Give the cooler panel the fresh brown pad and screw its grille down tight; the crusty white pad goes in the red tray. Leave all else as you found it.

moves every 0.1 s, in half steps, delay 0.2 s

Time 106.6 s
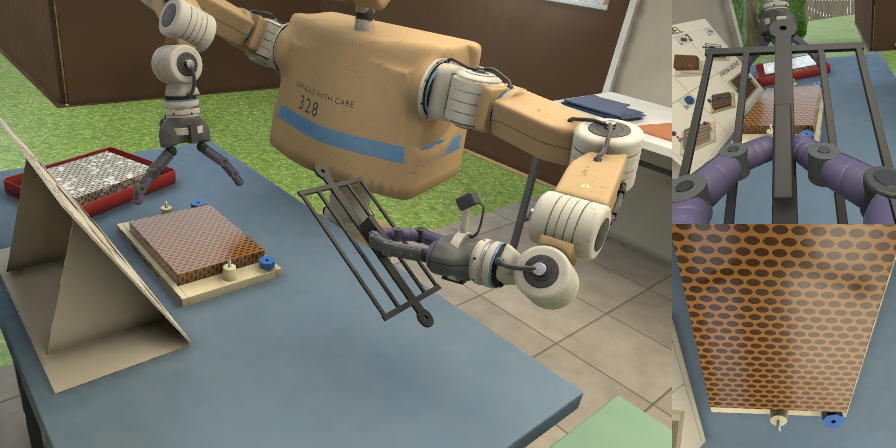C527 R442610494511598485579501562126t500400628i500600631e419527558 L524594431422516561563511577005t500511645i500489646e604561446

R438492594516500509500 L434510552491502488500
R443494589516500509500 L422514561489502487500
R451496574514500508500 L410516569488504484500
R460498558509500508500 L406516573487504483500
R471496543506500506500 L403518574487504483500e440500475
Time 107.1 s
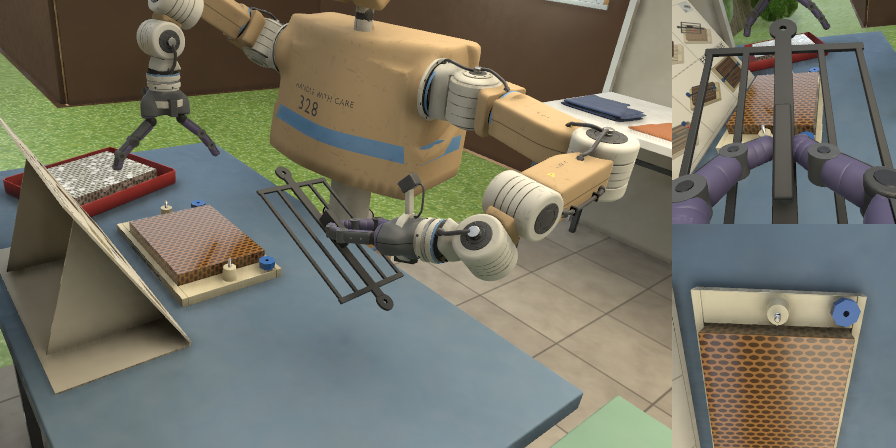C527 R426607516503600496579500562126t500400628i500600631e412522571 L506598444427530561566510574005t500511645i500489646e601564444

R481496533505500503500 L400518575487504483500e426496476
R491498520 L399518576487504483500e411498475
R495498509502500501500 L398518578487504483500e399498480
L398518578487506483500e384494485
R501498503 L398518578487506483500e375488494
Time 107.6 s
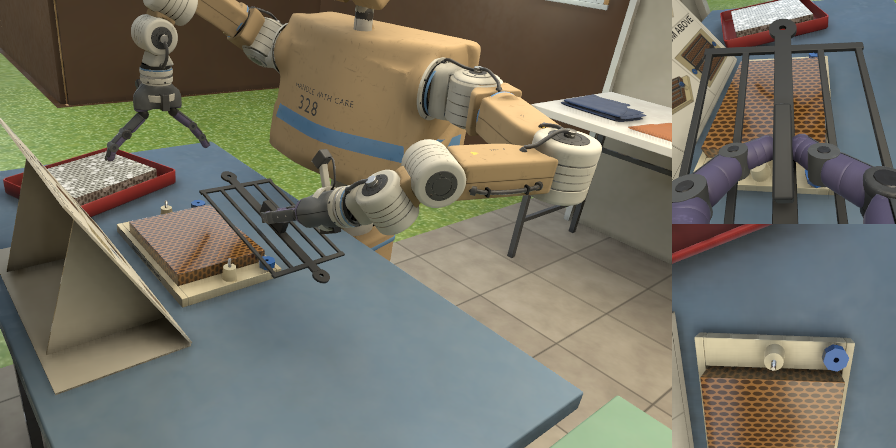C527 R421607523500600499579500562126t500400628i500600631e410521575 L483603460434545561571508570005t500511645i500489646e587564440

L402518576487504483500e372486503
L402520576487504483500e367482516
L410522569488506481500
L425524556488504484500
L443532544490502490500
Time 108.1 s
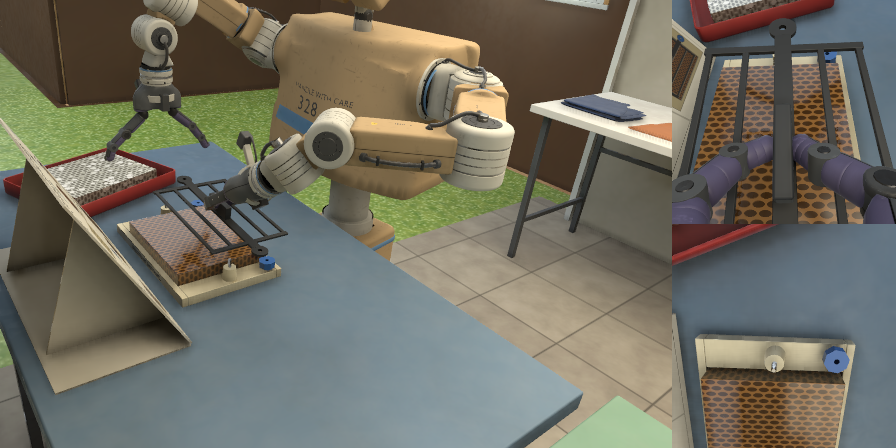C527 R421607523500600500579500562126t500400628i500600631e411521575 L458609479446560559576504565005t500511645i500489646e556561439

L462536531
L480536519498500499500
L493528508
L499514502
hold
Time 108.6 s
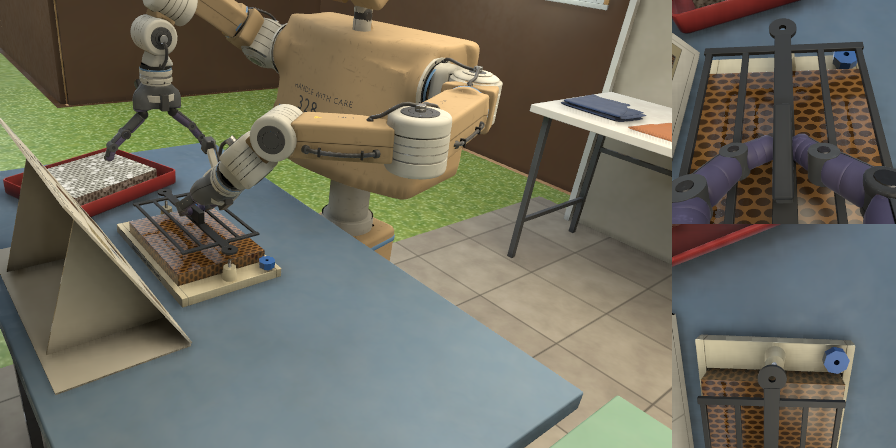C527 R421607523500600500579500562126t500400628i500600631e410521575 L446618487452567557577502563005t500511645i500489646e537562446

hold
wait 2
L504496500
L505498498
hold
hold
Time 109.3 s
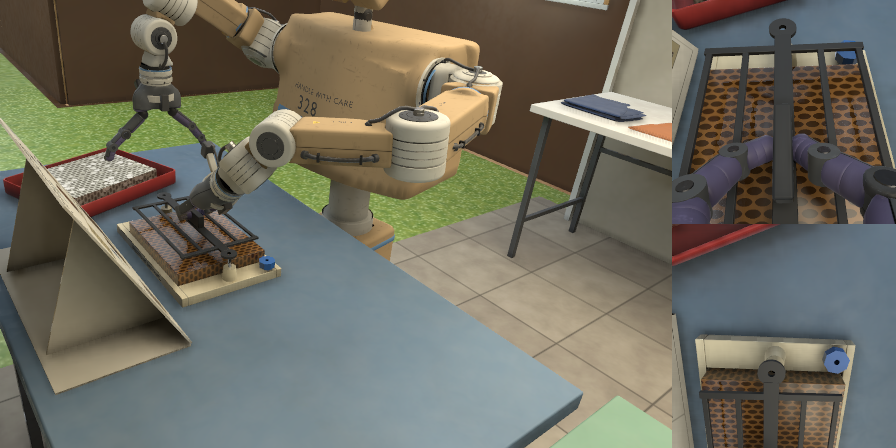C527 R421607523500600500579500562126t500400628i500600631e410521575 L446620487452567557577502563005t500511645i500489646e536563446

hold
L503498502498502499500
L505500503
L505500503
hold
hold
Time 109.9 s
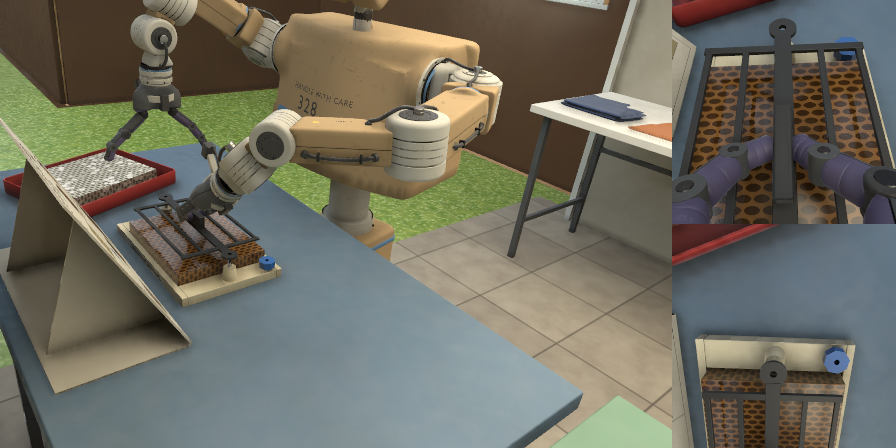C527 R421607523500600500579500562126t500400628i500600631e410521575 L447620487453568557578502563005t500511645i500489646e536563446

Rt500506505i500494504 L502496501501500498500
Rt500512510i500487508 L500498500
Rt500513510 L500500500
Rt500512509i500490507 L500504500
Rt500512508i500487508 L502506501
Rt500511507i500488508 L503508502
